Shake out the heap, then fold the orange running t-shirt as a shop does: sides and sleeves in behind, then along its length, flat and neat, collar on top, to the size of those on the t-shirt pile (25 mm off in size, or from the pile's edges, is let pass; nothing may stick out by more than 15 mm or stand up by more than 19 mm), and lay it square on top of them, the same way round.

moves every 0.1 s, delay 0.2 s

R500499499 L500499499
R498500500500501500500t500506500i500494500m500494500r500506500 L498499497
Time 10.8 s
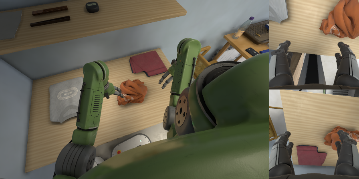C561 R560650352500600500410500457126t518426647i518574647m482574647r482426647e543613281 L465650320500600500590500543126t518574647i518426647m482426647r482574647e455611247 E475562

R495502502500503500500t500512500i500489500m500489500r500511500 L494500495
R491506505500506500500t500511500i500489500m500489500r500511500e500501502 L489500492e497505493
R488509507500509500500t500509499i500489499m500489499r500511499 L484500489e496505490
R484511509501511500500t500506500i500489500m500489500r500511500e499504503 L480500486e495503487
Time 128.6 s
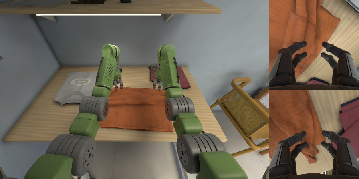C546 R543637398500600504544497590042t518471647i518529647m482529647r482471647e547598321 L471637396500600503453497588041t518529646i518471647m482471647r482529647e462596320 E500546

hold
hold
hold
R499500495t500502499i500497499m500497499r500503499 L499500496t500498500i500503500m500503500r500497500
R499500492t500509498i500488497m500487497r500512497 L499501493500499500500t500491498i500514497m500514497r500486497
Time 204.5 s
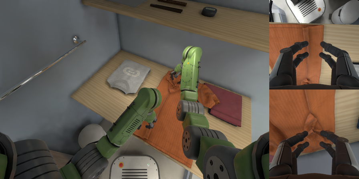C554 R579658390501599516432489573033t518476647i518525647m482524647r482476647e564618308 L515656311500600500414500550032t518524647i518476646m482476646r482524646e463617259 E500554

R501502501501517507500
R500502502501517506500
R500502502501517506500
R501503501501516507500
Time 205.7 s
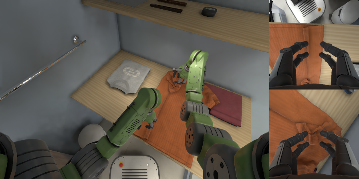C554 R581662394485596523504478597033t518476647i518525647m482524647r482476647e568620307 L515656311500600500414500550032t518524647i518476646m482476646r482524646e463617259 E500554

R500502501501515506500
R500501500501512505500
R500501500501509504500
R500501500500507502500
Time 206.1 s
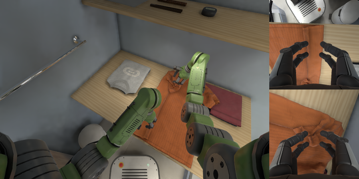C554 R581663395483595527528478593033t518476647i518525647m482524647r482476647e569622305 L515656311500600500414500550032t518524647i518476646m482476646r482524646e463617259 E500554

R499500499500504501500
hold
hold
hold
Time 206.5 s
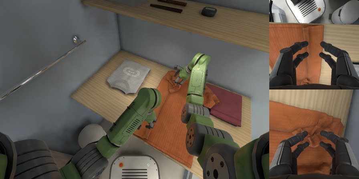C554 R581664395482594529537479590033t518476647i518525647m482524647r482476647e569622305 L515656311500600500414500550032t518524647i518476646m482476646r482524646e463617259 E500554

hold
R499500499
R499502499
R498505498
R497507497
R497509497
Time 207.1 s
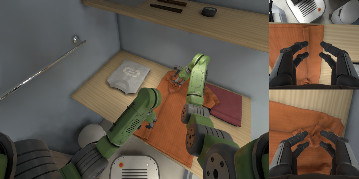C554 R581665395482594529537479591033t518476647i518525647m482524647r482476647e569623305 L515656311500600500414500550032t518524647i518476646m482476646r482524646e463617259 E500554

R497510497
R497511497
R497511497
R497510496
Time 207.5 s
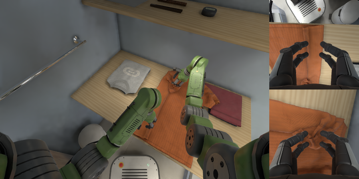C554 R580669394482594529537479591033t518476647i518525647m482524647r482476647e568624303 L515656311500600500414500550032t518524647i518476646m482476646r482524646e463617259 E500554

R497510496
R497509497
R497508498
R498506498
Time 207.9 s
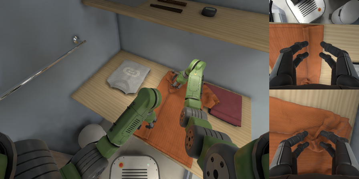C554 R579674393482594529537479591033t518476647i518525647m482524647r482476647e567626302 L515656311500600500414500550032t518524647i518476646m482476646r482524646e463617259 E500554

R498504498
R499501498
hold
hold
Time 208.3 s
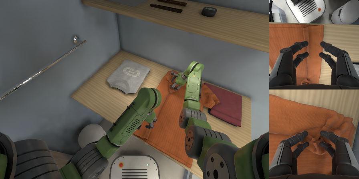C554 R578677393482594529537479591033t518476647i518525647m482524647r482476647e567627301 L515656311500600500414500550032t518524647i518476646m482476646r482524646e463617259 E500554

hold
Rt500505500i500495500m500495500r500506500
hold
Rt500505500i500495500m500495500r500506500
Rt500505500i500495500m500495500r500506500
Rt500505500i500495500m500495500r500506500
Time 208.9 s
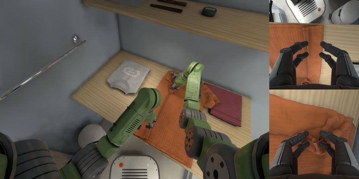C554 R578677392482594529537479591024t518480647i518521647m482520647r482481647e567627301 L515656311500600500414500550032t518524647i518476646m482476646r482524646e463617259 E500554

Rt500505500i500495500m500495500r500506500
Rt500505500i500495500m500495500r500506500
Rt500505500i500495500m500495500r500506500
Rt500505500i500495500m500495500r500506499
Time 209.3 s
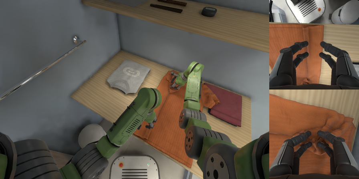C554 R578677392482594529537479591013t518486647i518515647m482515647r482487647e567627301 L515656311500600500414500550032t518524647i518476646m482476646r482524646e463617259 E500554

Rt500505500i500495500m500495500r500506499
Rt500505500i500495500m500495500r500506500
Rt500505500i500495500m500494500r500506500
Rt500505500i500495500m500493499r500507499
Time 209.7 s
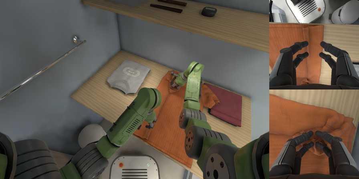C554 R578677392482594529537479591001t518492647i518510647m482511647r482492647e567627301 L515656311500600500414500550032t518524647i518476646m482476646r482524646e463617259 E500554

Rt500505500i500494500m500491499
Rt500505499i500493499m500495498r500505498
Rt500503498i500496498m500493497r500507497
Rt500512494i500482491m500480490r500521490
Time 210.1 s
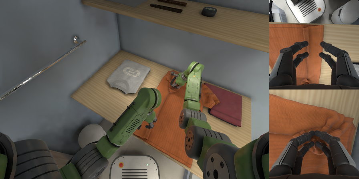C554 R578677392482594529537479591000t518495648i518508649m482510649r482493649e567627301 L515656311500600500414500550032t518524647i518476646m482476646r482524646e463617259 E500554

Rt500524486i500466478m500464478r500537477
Rt500534476i500454463m500451461r500549460
Rt500535474i500452459m500449457r500550456
Rt500534474i500452458m500449456r500550455e500506501
R499496499
R500492499
R500485500501500499500
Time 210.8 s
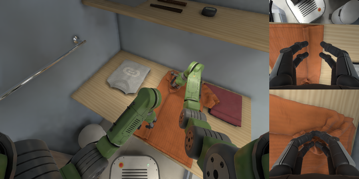C554 R578675392482594529537479591000t518498646i518507648m482510648r482494648e567627301 L515655311500600500414500550032t518524647i518476646m482476646r482524646e463616259 E500554

R501484498
R502483497501500498500
R503484497
R504487497501501498500
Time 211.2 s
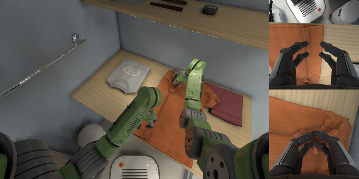C554 R579669392483594530537478590000t518498646i518507648m482510648r482494648e567626301 L515654311500600500414500550032t518524647i518476646m482476646r482524646e463616259 E500554

R506490497
R508496494500500499500
R510498493
R513500492
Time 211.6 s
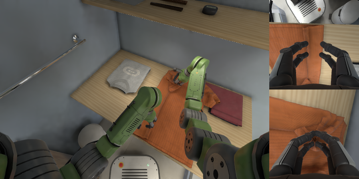C554 R581665391486594531537476590000t518498646i518507648m482510648r482494648e568626300 L515654311500600500414500550032t518524647i518476646m482476646r482524646e463616259 E500554

R515502492
R514503492
R512503492
R510504493
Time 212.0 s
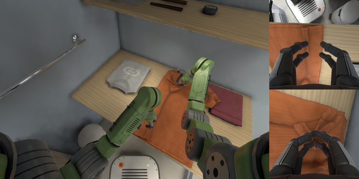C554 R587666388486594531537476590000t518498646i518507648m482510648r482494648e570627299 L515654311500600500414500550032t518524647i518476646m482476646r482524646e463616259 E500554

R509507494
R509510494
R508512494
R506512495
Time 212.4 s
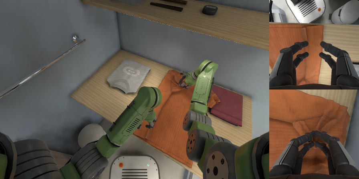C554 R592668386485594531537476590000t518498646i518507648m482510648r482494648e572628297 L515654311500600500414500550032t518524647i518476646m482476646r482524646e463616259 E500554

R505511496
R504509496
R502506497
R500503498
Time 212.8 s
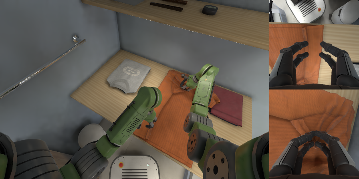C554 R595674384485594531537476590000t518498646i518507648m482510648r482494648e572629295 L515654311500600500414500550032t518524647i518476646m482476646r482524646e463616259 E500554

hold
hold
hold
hold
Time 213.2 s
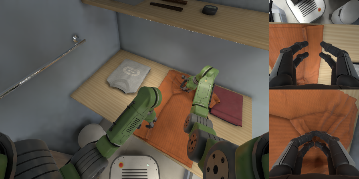C554 R595675384486594531537476590000t518498646i518507648m482510648r482494648e572629295 L515654311500600500414500550032t518524647i518476646m482476646r482524646e463616259 E500554

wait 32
Rt500530477i500455463m500452461r500547460
Rt500513489i500473481m500470480r500528480
Rt500489498i500503496m500500495r500497495
Rt500479500i500517499m500514498r500483498
Rt500481501m500517499r500480499
Rt500487502m500517501r500482501
Rm500507501r500493501
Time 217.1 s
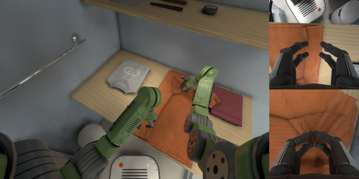C554 R595675384486594531537476590014t518484645i518513645m482515645r482486645e572629295 L515654311500600500414500550032t518524647i518476646m482476646r482524646e463616259 E500554

Rm500501501r500499501
hold
Rm500498500r500502500
Rr500501500
hold
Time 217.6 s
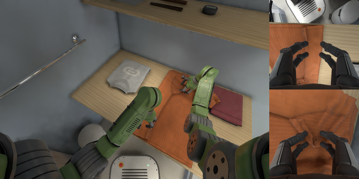C554 R595675384486594531537476590032t518476646i518523646m482524647r482476647e572629295 L515654311500600500414500550032t518524647i518476646m482476646r482524646e463616259 E500554

hold
R501496498
R504492497
R506488496
R506485495
R504484495500497498500
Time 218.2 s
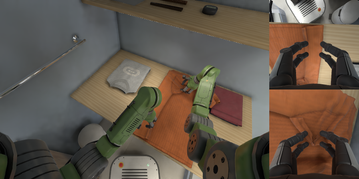C554 R597673383486594531537476590032t518476646i518523646m482524647r482476647e573629295 L515654311500600500414500550032t518524647i518476646m482476646r482524646e463616259 E500554

R502484496500494496500
R498485497500490495500
R496485498499487494500
R495486498499486493500
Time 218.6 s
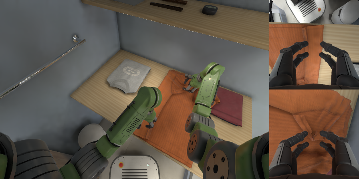C554 R598666382487594530528474592032t518476646i518523646m482524647r482476647e574628296 L515654311500600500414500550032t518524647i518476646m482476646r482524646e463616259 E500554

R494486499499486493500
R491488499499487493500
R490488499500487493500
R487490499499486493500
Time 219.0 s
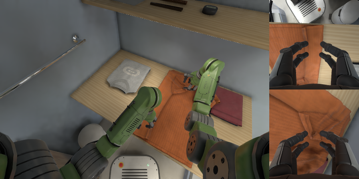C554 R596661381491596527506474596032t518476646i518523646m482524647r482476647e572626297 L515654311500600500414500550032t518524647i518476646m482476646r482524646e463616259 E500554

R485491500499487493500
R483493501499488493500
R483494502500489494500
R486496502500492496500
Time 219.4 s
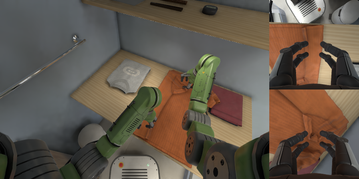C554 R591658382496597525485475596032t518476646i518523646m482524647r482476647e569626298 L515654311500600500414500550032t518524647i518476646m482476646r482524646e463616259 E500554

R490497501500495498500
R494499499500497499500
hold
R499499499
